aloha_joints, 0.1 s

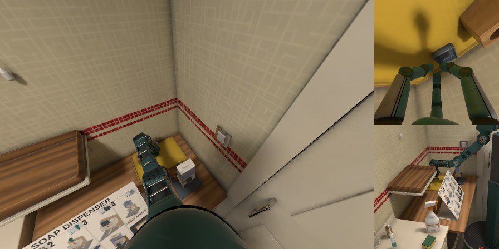R joints -28 40 49 -18 -97 -9, 613 223 55, 55 12 -83, 60 64 48, 14, tips 0 -16 153, 13 8 153, -13 8 153. Torso joints 741. Base. Camera 111 -1 818, 70 -1 -71, -2 -100 0
[-0.493, 0.702, 0.862, -0.306, -1.685, -0.157, 0.10, 0.000, -0.016, 0.153, 0.013, 0.008, 0.153, -0.013, 0.008, 0.153, 0.741, 0.000, 0.000, 0.000]

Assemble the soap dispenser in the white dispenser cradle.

[-0.491, 0.703, 0.855, -0.306, -1.681, -0.161, 0.10, 0.000, -0.016, 0.153, 0.013, 0.008, 0.153, -0.013, 0.008, 0.153, 0.741, 0.000, 0.000, 0.000]
